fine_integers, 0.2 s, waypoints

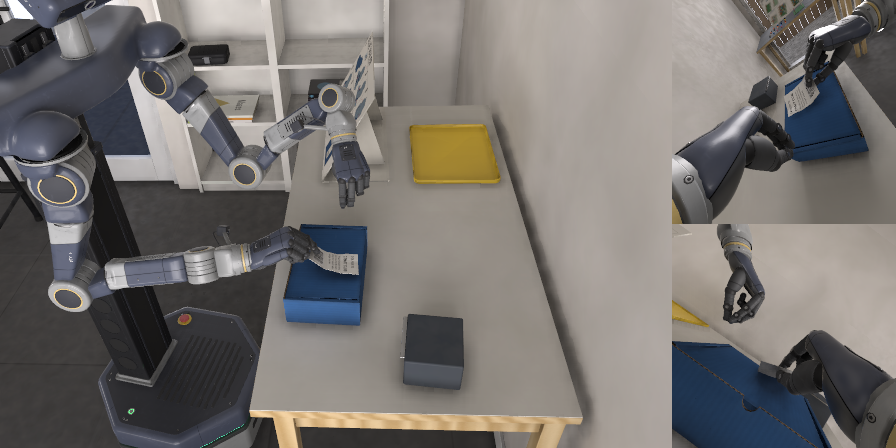R 509 -67 911, 73 34 -60, 54 25 80, 0, tips 15 44 123, 16 55 125, 6 45 62, -10 43 56, -22 42 51. L 546 93 936, 4 -9 -99, -44 89 -10, 0, tips 15 -41 124, 23 -50 125, 7 -50 125, -10 -41 61, -21 -40 55. Base. Camera 821 -925 1768, -22 73 -65, 97 25 -5
50898,-6748,91050,13171,20602,10381,0,1520,4425,12283,1627,5507,12457,640,4480,6246,-1003,4314,5598,-2176,4175,5084,54613,9264,93580,-7049,30346,-1601,0,1514,-4070,12410,2335,-4989,12505,675,-4959,12485,-968,-4127,6071,-2130,-4013,5494,0,0,0

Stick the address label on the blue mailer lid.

49151,-6989,89219,13412,21034,9830,0,1572,5030,12102,1764,4762,12192,633,4499,6320,-1063,4255,5560,-2139,4174,5087,54588,9271,93587,-7050,30347,-1590,0,1530,-4465,12232,2272,-4686,12388,652,-4787,12397,-978,-4050,6037,-2103,-4014,5495,4,-10,3
